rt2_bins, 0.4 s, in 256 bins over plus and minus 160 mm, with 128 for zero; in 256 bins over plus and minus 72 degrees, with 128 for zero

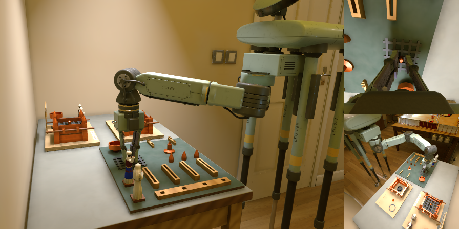R 779 55 34, 0 0 -100, 100 4 0, 17. Base. Camera 1008 834 383, -42 -87 -25, -90 43 3

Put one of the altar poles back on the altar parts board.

0 128 128 130 128 128 128 208 128 128 128
